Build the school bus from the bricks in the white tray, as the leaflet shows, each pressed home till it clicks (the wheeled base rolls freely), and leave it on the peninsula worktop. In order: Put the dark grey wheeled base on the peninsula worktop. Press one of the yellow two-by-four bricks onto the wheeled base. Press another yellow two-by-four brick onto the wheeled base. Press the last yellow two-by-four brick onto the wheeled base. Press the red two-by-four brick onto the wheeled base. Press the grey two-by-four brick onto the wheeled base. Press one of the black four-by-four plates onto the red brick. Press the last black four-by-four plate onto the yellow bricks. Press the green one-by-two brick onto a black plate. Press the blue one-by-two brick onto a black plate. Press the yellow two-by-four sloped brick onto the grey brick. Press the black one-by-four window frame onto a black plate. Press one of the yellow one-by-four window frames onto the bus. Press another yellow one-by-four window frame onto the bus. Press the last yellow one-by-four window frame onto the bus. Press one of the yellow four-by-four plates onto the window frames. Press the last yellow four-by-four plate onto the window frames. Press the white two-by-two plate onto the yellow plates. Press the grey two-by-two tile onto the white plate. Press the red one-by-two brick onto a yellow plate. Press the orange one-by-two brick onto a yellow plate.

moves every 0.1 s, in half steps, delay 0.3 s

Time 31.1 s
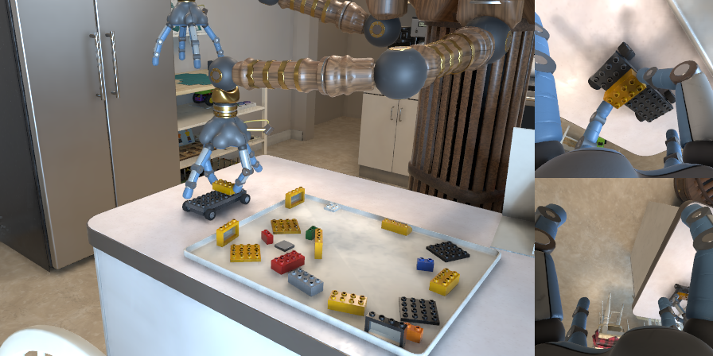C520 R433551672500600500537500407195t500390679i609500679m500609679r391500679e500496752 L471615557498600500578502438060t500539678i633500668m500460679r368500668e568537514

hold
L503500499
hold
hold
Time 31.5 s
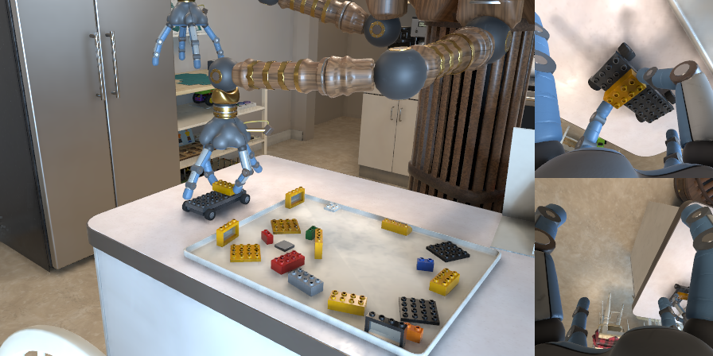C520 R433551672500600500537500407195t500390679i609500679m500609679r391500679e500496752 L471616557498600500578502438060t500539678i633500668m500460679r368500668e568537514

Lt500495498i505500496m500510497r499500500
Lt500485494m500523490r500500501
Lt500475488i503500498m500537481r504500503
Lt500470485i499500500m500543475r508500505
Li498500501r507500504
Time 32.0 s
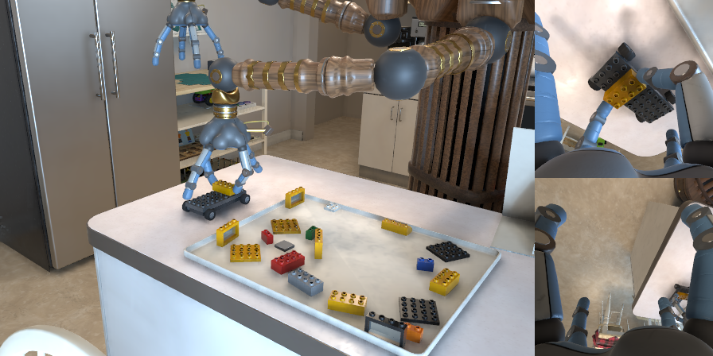C520 R433551672500600500537500407195t500390679i609500679m500609679r391500679e500496752 L471616557498600500578502438060t500539678i633500668m500460679r368500668e568537514

L504504501i496500502r508500504
L504512501t500471485i492500505r507500504e494502506
L503518499i492500505r507500504e493506507
L503524499i492500505r506500503
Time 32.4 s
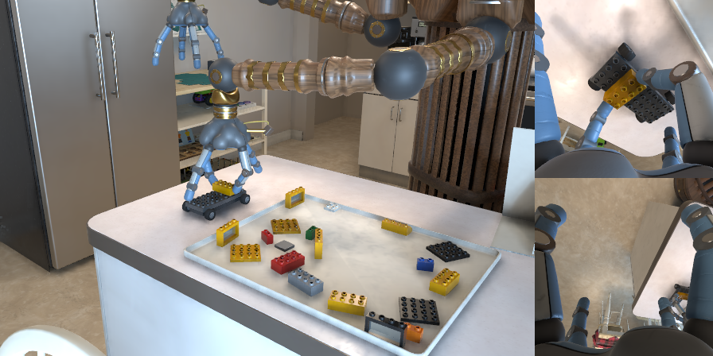C520 R433551672500600500537500407195t500390679i609500679m500609679r391500679e500496752 L471616557498600500578502438057t500538678i633500668m500461678r373500671e568537514

L503528499
L501532498
L501530498
L504526501
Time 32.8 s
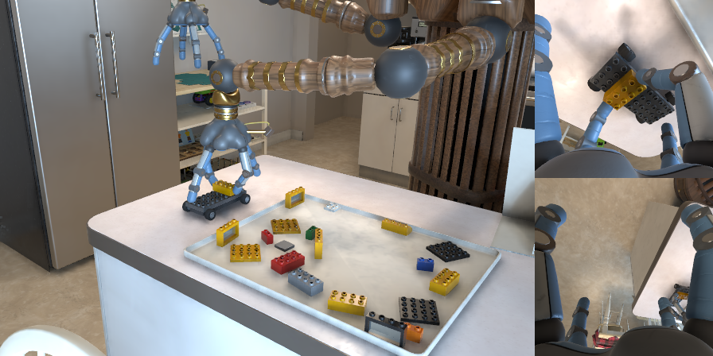C520 R433551673500600500537500407195t500390679i609500679m500609679r391500679e500496751 L471617557498600500578502438056t500537678i624500674m500462678r382500676e568537515

L506514499
L504504498
L504498498
L506494499
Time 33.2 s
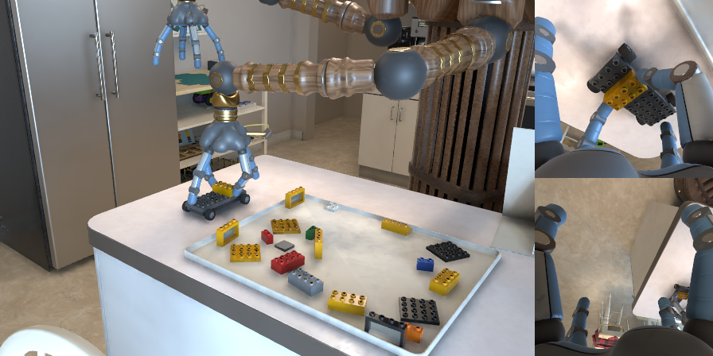C520 R433551672500600500537500407195t500390679i609500679m500609679r391500679e500496751 L471618557498600500578502438056t500538678i621500675m500462677r384500677e568538515

L504492501
hold
L504496501
hold
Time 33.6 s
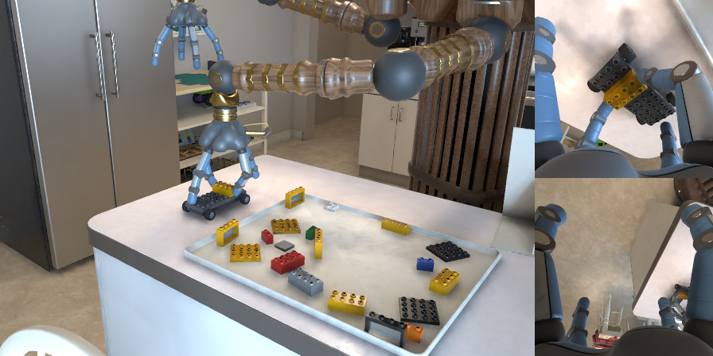C520 R433551672500600500537500407195t500390679i609500679m500609679r391500679e500496751 L471618557498600500578502437056t500538678i621500675m500462677r384500677e568538515

hold
Lt500477489m500532484
Lt500492497m500512496
Lt500501500m500500501
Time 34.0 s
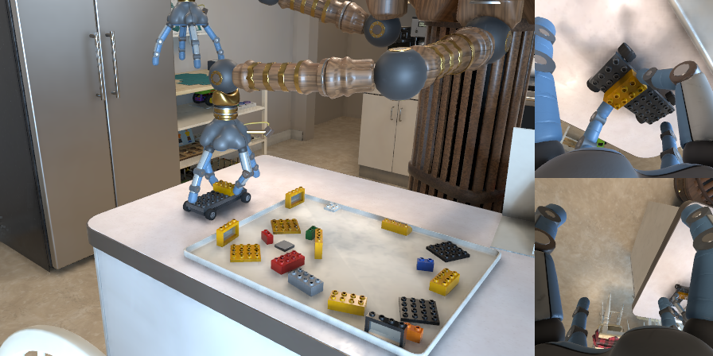C520 R433551672500600500537500407195t500390679i609500679m500609679r391500679e500496752 L471617557498600500578502438056t500538678i621500675m500462677r384500677e568537514

Lt500501500m500499500
Lt500501499m500499499
Lt500501500m500499499
Lt500502499m500498499
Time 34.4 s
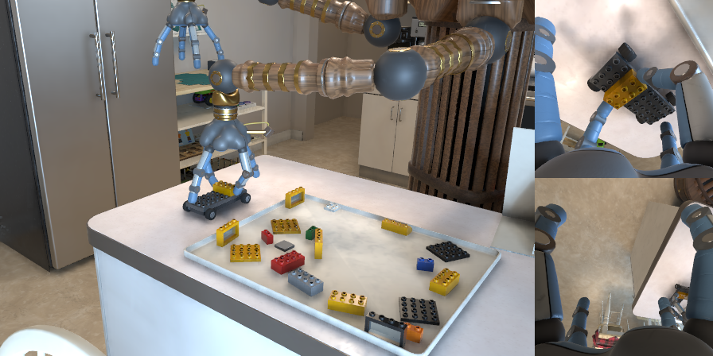C520 R433551672500600500537500407195t500390679i609500679m500609679r391500679e500496752 L471617557498600500578502438059t500540678i621500675m500461678r384500677e568537514

Lt500502500
Li502500499r498500499
Lt500501501i513500492m500498501r485500492
Lt500502501i518500488m500498501r483500491
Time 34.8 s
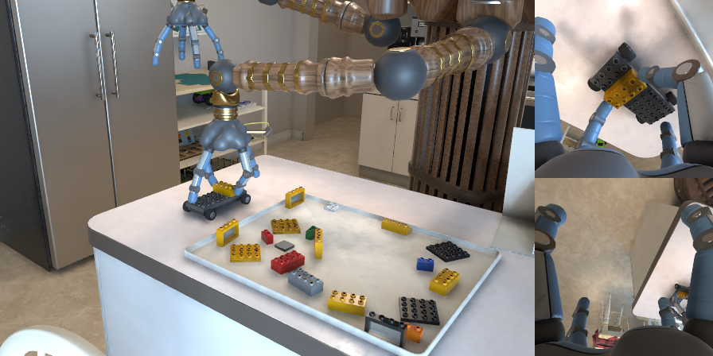C520 R433551672500600500537500407195t500390679i609500679m500609679r391500679e500496752 L471617557498600500578502438064t500542678i621500675m500459678r384500677e568537514

Li517500488m500498501r481500487
Li511500492m500498501r486500490
L503494499i507500494r488500491
L503474499i504500496r493500494
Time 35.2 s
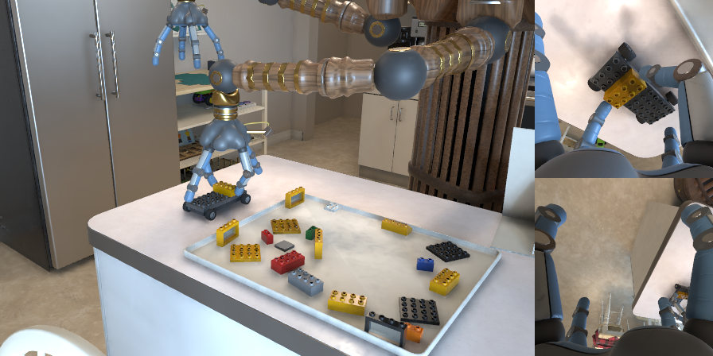C520 R433551672500600500537500407195t500390679i609500679m500609679r391500679e500496752 L471617557498600500578502438068t500544679i632500669m500457678r372500671e568537514

L506452494t500502500i504500496m500498500r497500497e494474501
L521448468500498500500i505500496r497500497e515470484
L536458437500494500500e538480467
L547478413501492498500i503500497e549496461
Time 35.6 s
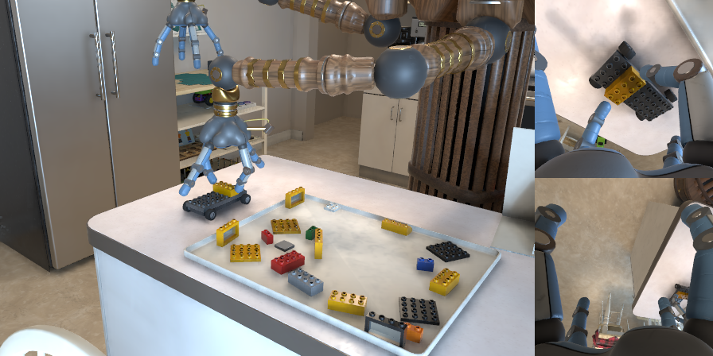C520 R433551672500600500537500407195t500390679i609500679m500609679r391500679e500496752 L471613557498600500578502438070t500545679i642500661m500455679r357500660e568536514

L553494403501492498500e559502457
L554502402500492500500e563504458
L553500403500492500500e560502463
L555500405501492498500e557500468
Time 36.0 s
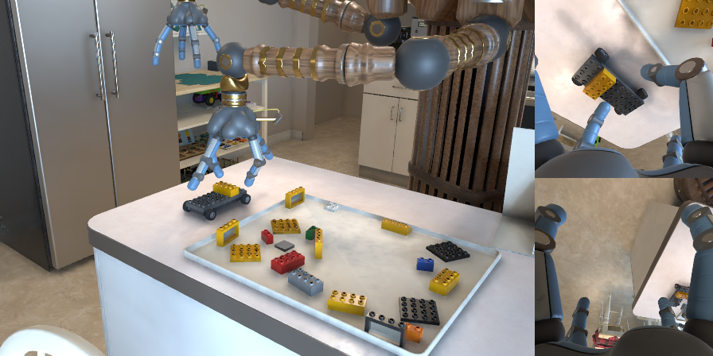C520 R433551672500600500537500407195t500390679i609500679m500609679r391500679e500496752 L479606543498600500581501441074t500547679i646500658m500453679r356500660e577531507

L555500405499492497500
L555498405498492499500
L555500405500492500500e553504477
L555500405500490500500e549500479
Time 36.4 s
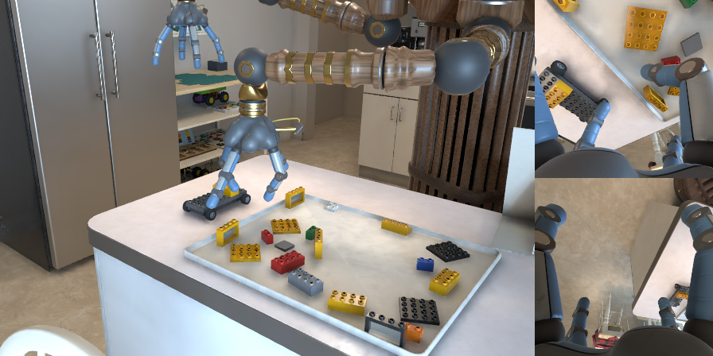C520 R433551672500600500537500407195t500390679i609500679m500609679r391500679e500496752 L489607524498600501584502445074t500547679i646500658m500453679r356500660e592531497

L553500403498490499500e546500485
L552500405498492499500e542504487
L552496405498492499500e538498489
L556504407498492499500e540504490
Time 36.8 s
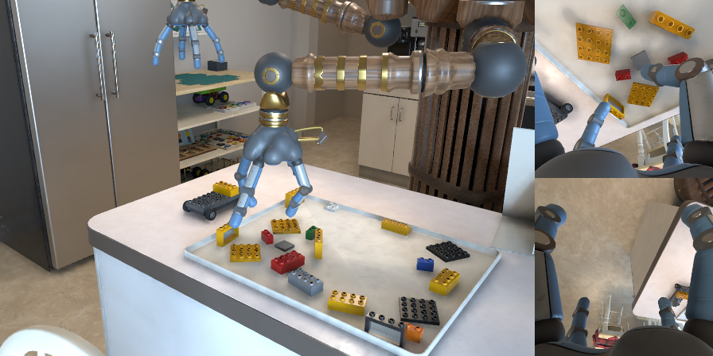C520 R433551672500600500537500407195t500390679i609500679m500609679r391500679e500496751 L503607499499600500588501452074t500547679i646500658m500453679r356500660e606531491

L554498406500492500500e534498491
L555500405500492500500
L554498406498492499500
L553498408498492499500e517498496
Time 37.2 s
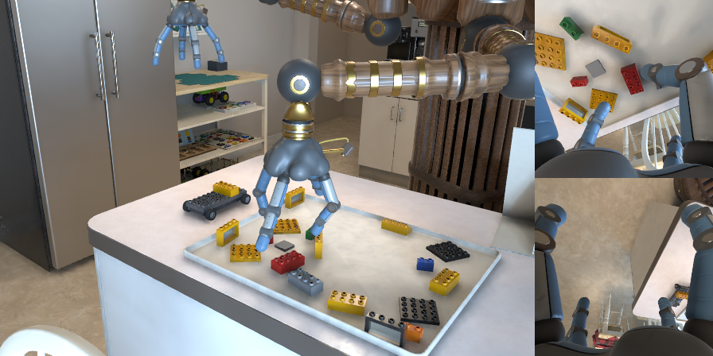C520 R433551672500600500537500407195t500390679i609500679m500609679r391500679e500496752 L512607481499600500590501456074t500547679i646500658m500453679r356500660e618531488

L553500408498490499500e511498498
L553500408498490499500e510502499
L548502415498492499500e500506500
L534514441e496510502
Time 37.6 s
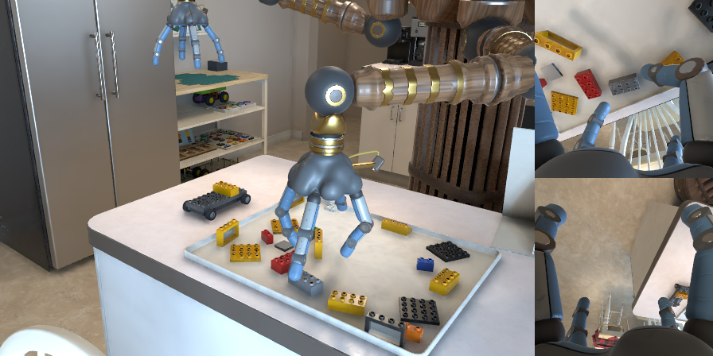C520 R433551672500600500537500407195t500390679i609500679m500609679r391500679e500496751 L524607459500600501592501462074t500547679i646500658m500453679r356500660e626531486

L518522469497498501500
L509516489
L503502499
hold
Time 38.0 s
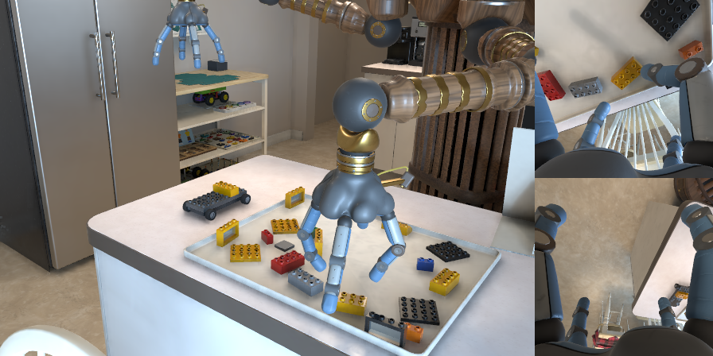C520 R433550672500600500537500407195t500390679i609500679m500609679r391500679e500496751 L534610440500600501594500467074t500547679i646500658m500453679r356500660e628532486

hold
hold
hold
L501496506
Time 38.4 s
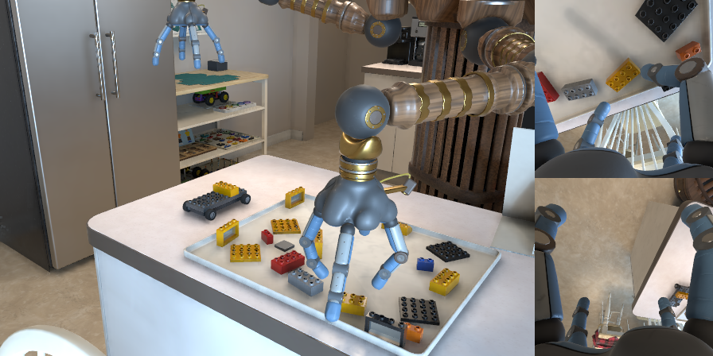C520 R433551672500600500537500407195t500390679i609500679m500609679r391500679e500496751 L535612439500600500595500467074t500547679i646500658m500453679r356500660e629533486

L500496507
hold
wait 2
L502514504
L502534504
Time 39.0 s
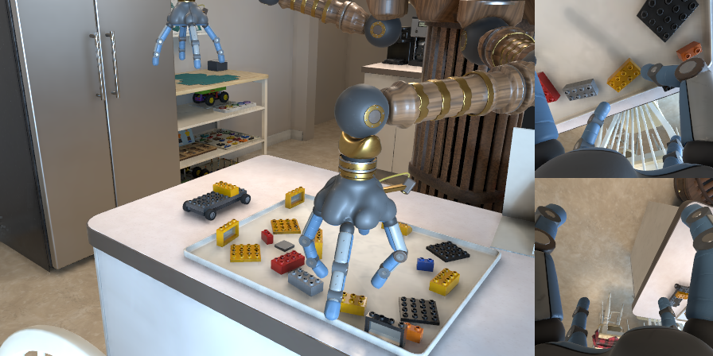C520 R433551672500600500537500407195t500390679i609500679m500609679r391500679e500496751 L535611440500600500595500467074t500547679i646500658m500453679r356500660e629533486

L502542504
L502538504
L502530504
L502522504
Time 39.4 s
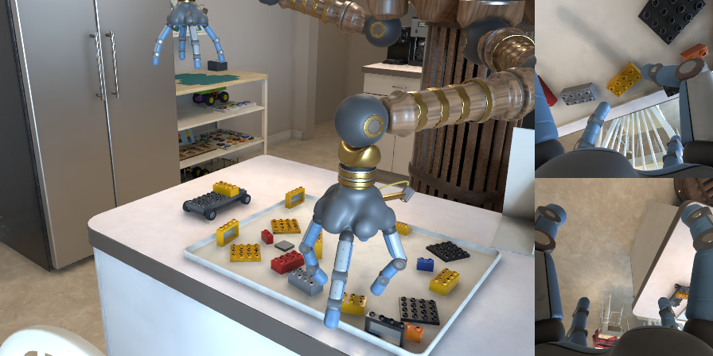C520 R433551672500600500537500407195t500390679i609500679m500609679r391500679e500496751 L535615440500600500595500467074t500547679i646500658m500453679r356500660e629535486

L501512503
hold
hold
Lt500497500m500503500r498500498
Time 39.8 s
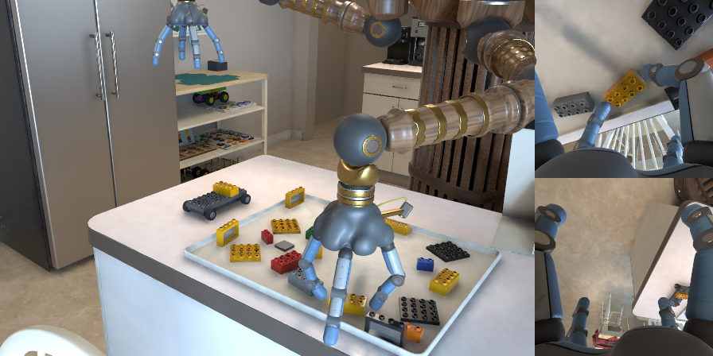C520 R433551672500600500537500407195t500390679i609500679m500609679r391500679e500496751 L535623440500600500595500467074t500547679i646500658m500453679r356500660e629540486

Lt500491500m500508500
Lt500497500m500502500
Lt500497499i496500503m500506499r499500499
Lt500497499i492500506m500506499r501500501
Li493500506m500506499r502500502
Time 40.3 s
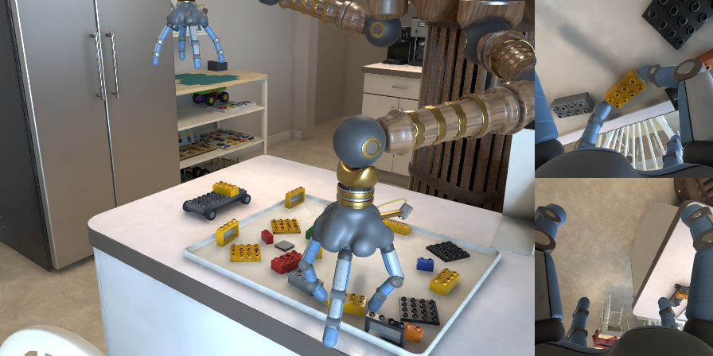C520 R433551672500600500537500407195t500390679i609500679m500609679r391500679e500496751 L535623440500600500595500467067t500543679i646500658m500456679r357500660e628540487

Li495500504m500504499r502500502
Lt500496499i495500504r502500502
Li494500504r502500502
Lt500497499
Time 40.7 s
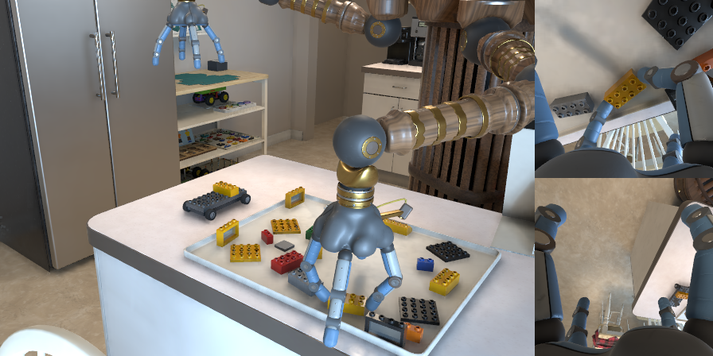C520 R433551672500600500537500407195t500390679i609500679m500609679r391500679e500496751 L535623440500600500595500467061t500540679i639500663m500460679r359500662e628540487

hold
L502494504
L502478504e488488500
L502456501e491474499
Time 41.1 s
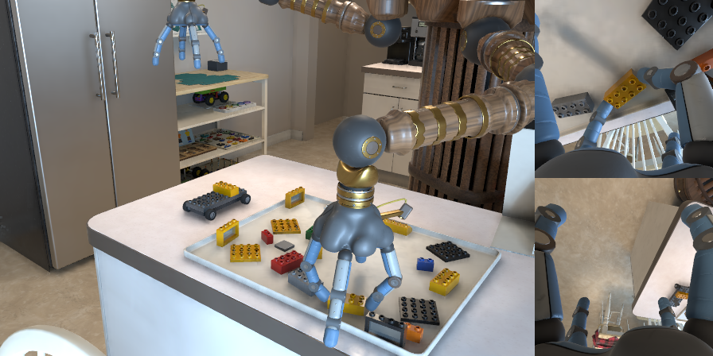C520 R433551672500600500537500407195t500390679i609500679m500609679r391500679e500496751 L535623440500600500595500467060t500540679i634500667m500460679r361500664e628540487

L501430503e494464498
L497414512e494458498
L479426539500502500500e481468500
L460456569503506499500e473482504
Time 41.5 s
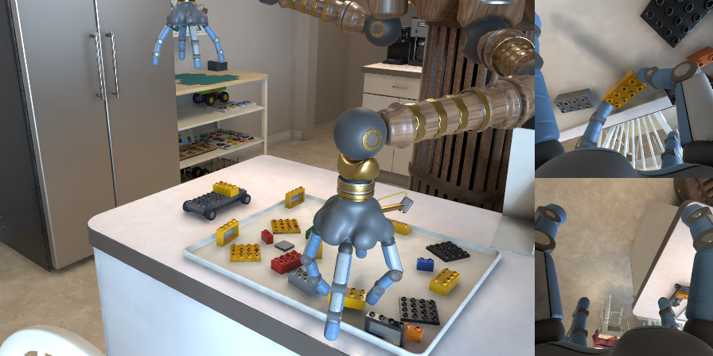C520 R433551672500600500537500407195t500390679i609500679m500609679r391500679e500496751 L535619440500600499595500468060t500540679i633500667m500460679r363500666e629537486

L449482586503508499500e463490505
L446496591501508498500
L443498592500508500500
L444500593502508501500e456504509
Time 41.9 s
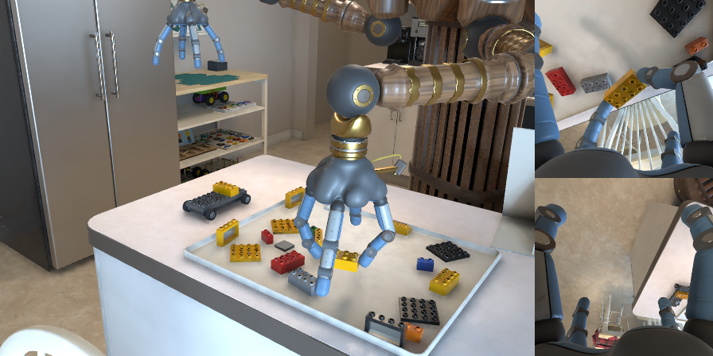C520 R433550672500600500537500407195t500390679i609500679m500609679r391500679e500496751 L530604448500600500594500465060t500540679i633500668m500460679r363500666e628529486

L446498594502510501500e450502511
L447498592501510498500e445506514
L446498591501508498500e441504517
L443500592502508501500e440502518
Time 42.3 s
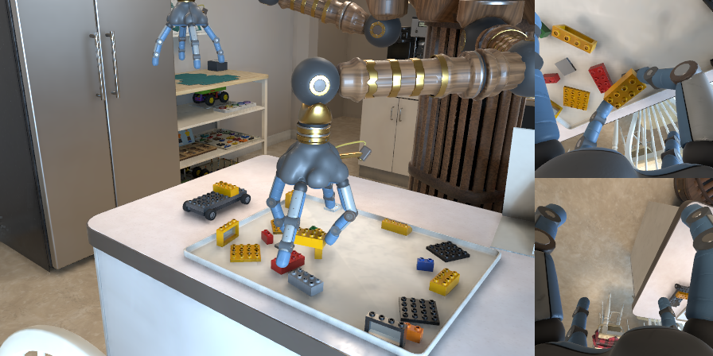C520 R433551672500600500537500407195t500390679i609500679m500609679r391500679e500496751 L517605467500600500592500460060t500540679i633500668m500460679r363500666e621530487

L444500593502508501500e436506521
L446498591502508501500e430506524
L447500592503508499500e435508527
L446496591500508500500e430504531
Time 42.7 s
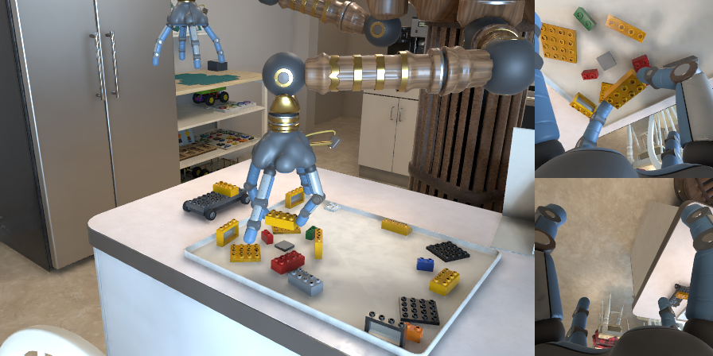C520 R433551672500600500537500407195t500390679i609500679m500609679r391500679e500496751 L507605485501600500589500455060t500540679i633500668m500460679r363500666e610530490

L446498591500508500500e427504536
L447504592502510501500e428506537
L446498591502510501500
L447500589500508500500
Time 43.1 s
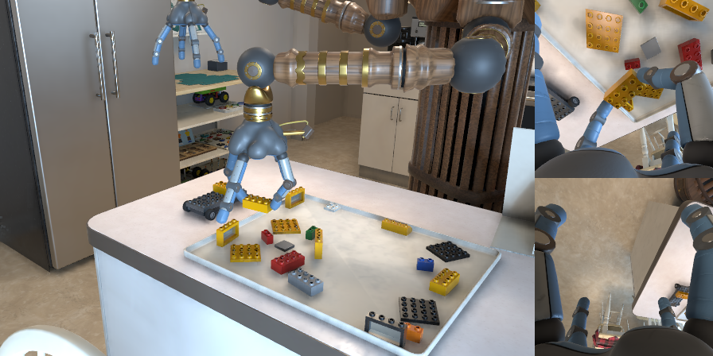C520 R433550672500600500537500407195t500390679i609500679m500609679r391500679e500496751 L492604508501600501586500449060t500540679i633500668m500460679r363500666e596529495

L446498591500508500500
L448500590502508501500e427504553
L449500586502508501500e431498555
L454502578502508501500
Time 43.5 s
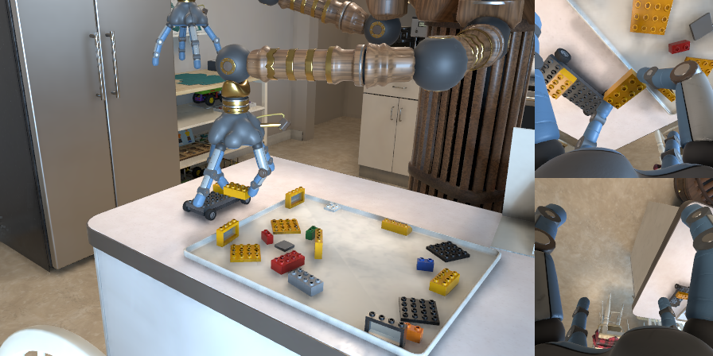C520 R433551672500600500537500407195t500390679i609500679m500609679r391500679e500496752 L480605528502600501582499443060t500540679i633500668m500460679r363500666e581530504

L468512556
L485518531499502502500
L495514511
hold
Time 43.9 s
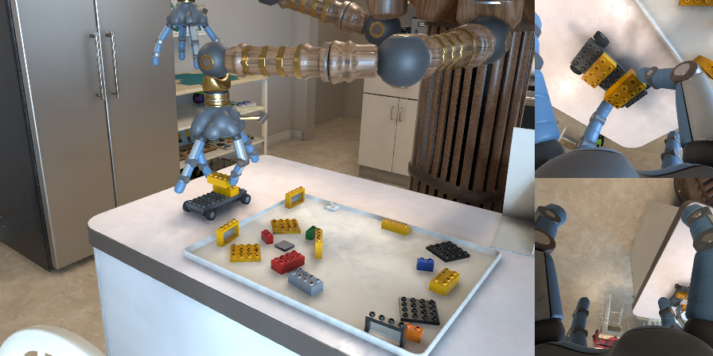C520 R433551672500600500537500407195t500390679i609500679m500609679r391500679e500496752 L470606545502600502579500438060t500540679i633500668m500460679r363500666e567531515

hold
hold
hold
hold
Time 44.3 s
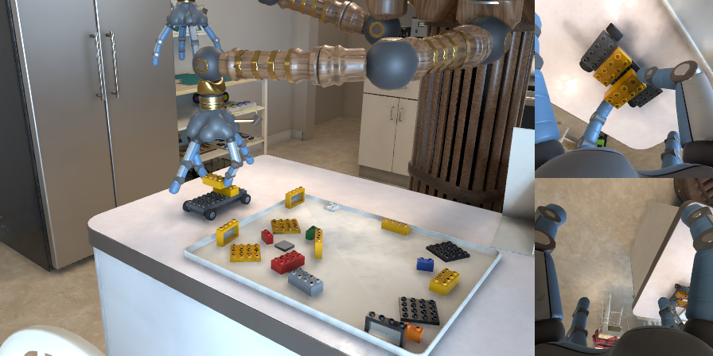C520 R433551672500600500537500407195t500390679i609500679m500609679r391500679e500496752 L466609551502600501578499437060t500540679i633500668m500460679r363500666e564533518

hold
L505500496
hold
hold
hold
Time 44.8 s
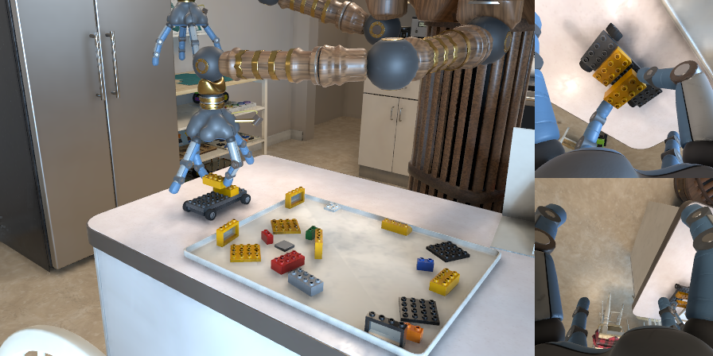C520 R433551672500600500537500407195t500390679i609500679m500609679r391500679e500496752 L466609551502600502578500437060t500540679i633500668m500460679r363500666e565533518

L504504501498500503500
L507512500497500505500
L506520499498500503500
L503520499
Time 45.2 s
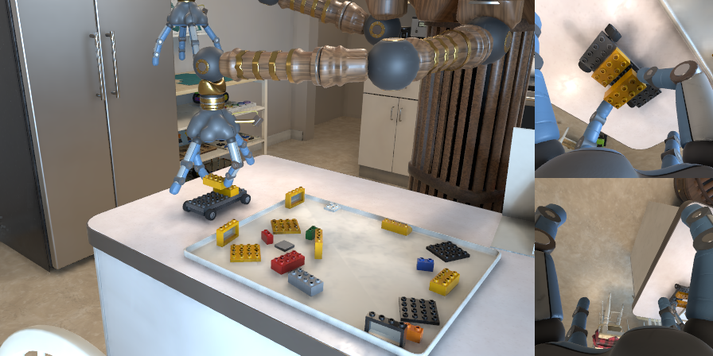C520 R433551672500600500537500407195t500390679i609500679m500609679r391500679e500496752 L466609551502600502578500437060t500540679i633500668m500460679r363500666e565533517

L502516501
L503510502
L504506501
L504502501
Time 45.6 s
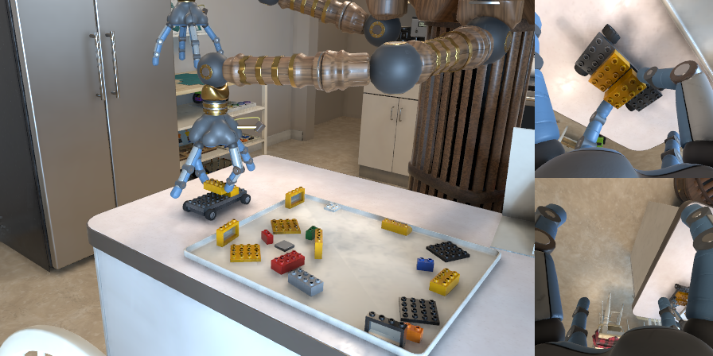C520 R433551672500600500537500407195t500390679i609500679m500609679r391500679e500496752 L466612551499600500578500437060t500540679i633500668m500460679r363500666e566535516

L504500501
L503500499
L503500499
L503500499
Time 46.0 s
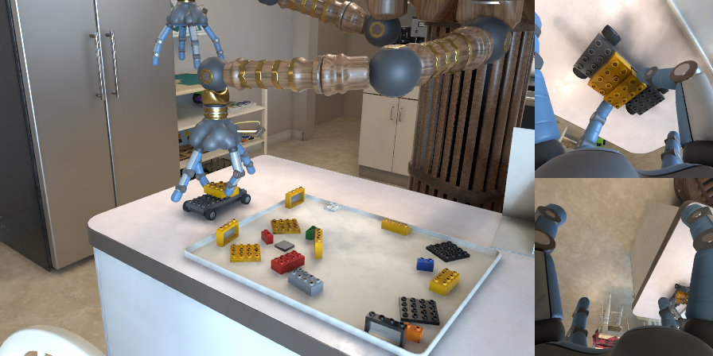C520 R433551672500600500537500407195t500390679i609500679m500609679r391500679e500496752 L466615551499600500578500437060t500540679i633500668m500460679r363500666e566536517

L503500499
L503502499
hold
hold
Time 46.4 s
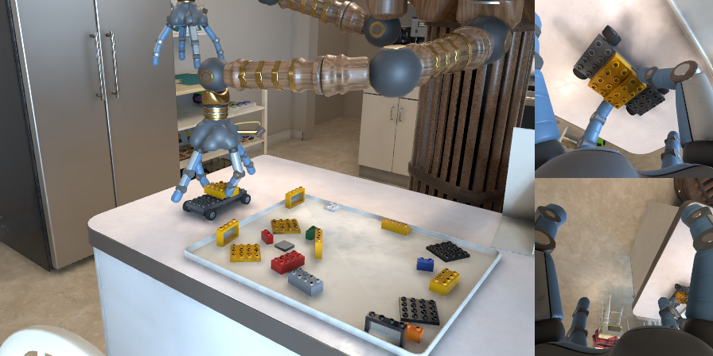C520 R433551672500600500537500407195t500390679i609500679m500609679r391500679e500496752 L467615551499600500578501437060t500540679i633500668m500460679r363500666e566536517

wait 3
Lt500490496m500515494
Lt500480491i498500502m500529486r499500499
Lt500470485i494500504m500542476r502500501
Lt500470485i492500505m500542476r504500503
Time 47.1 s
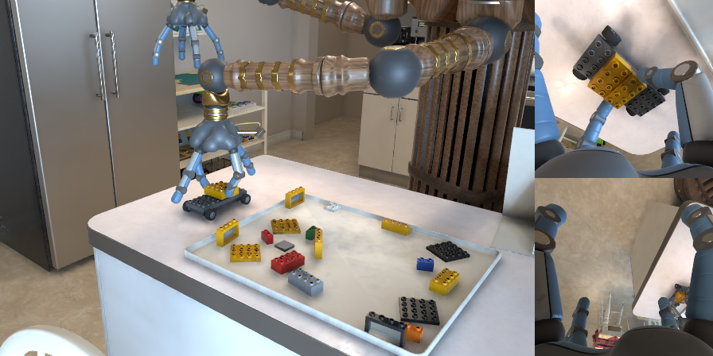C520 R433551672500600500537500407195t500390679i609500679m500609679r391500679e500496752 L467616551499600500578500437060t500540679i633500668m500460679r363500666e566537517

L503502499i492500505r503500502e493500507
L503508499i492500504r501500501e493500507
L503514499i493500503
L503520499
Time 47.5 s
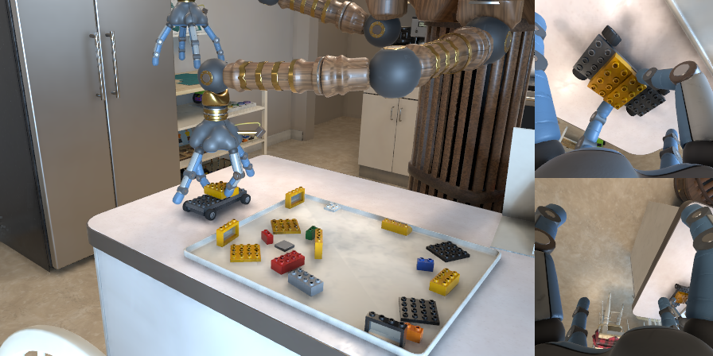C520 R433551672500600500537500407195t500390679i609500679m500609679r391500679e500496752 L466616551499600500578500437057t500538678i629500670m500462678r368500669e566537517

L503526499i496500502r501500500
L503530499
L503530499t500471485r502500501
Lm500541477r505500503
